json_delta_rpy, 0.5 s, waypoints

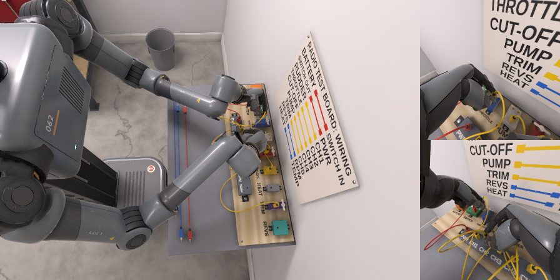R 606 32 85, -25 57 -79, 96 25 -12, 0, tips 15 37 123, 24 57 124, 6 45 63, -14 43 56. L 674 109 103, 44 -42 -79, -56 -82 13, 0, tips 15 -37 123, 24 -57 125, 6 -45 64, -14 -43 56. Base. Camera 418 -299 850, 7 38 -92, 100 -7 5

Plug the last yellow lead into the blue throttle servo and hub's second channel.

{"right": {"position": {"x": -1.5, "y": -2.1, "z": -11.1}, "rotation": {"roll": 0.6, "pitch": -0.1, "yaw": -0.2}, "thumb": {"thumb_x": 2.7, "thumb_y": 10.6, "thumb_z": -3.5}, "index": {"index_x": -1.1, "index_y": -11.0, "index_z": -4.2}, "middle": {"middle_x": 0.0, "middle_y": 0.1, "middle_z": 0.9}, "ring": {"ring_x": 0.0, "ring_y": 0.0, "ring_z": -0.1}}, "left": {"position": {"x": 0.1, "y": -0.2, "z": -9.2}, "rotation": {"roll": -0.6, "pitch": -0.5, "yaw": 0.1}, "thumb": {"thumb_x": 7.0, "thumb_y": -11.9, "thumb_z": -4.0}, "index": {"index_x": -1.0, "index_y": 12.0, "index_z": -4.0}, "middle": {"middle_x": 0.0, "middle_y": -0.1, "middle_z": 0.0}, "ring": {"ring_x": 0.1, "ring_y": 0.0, "ring_z": -0.1}}, "base": {"forward": -0.1, "left": 0.0, "turn_left": 0.0}}
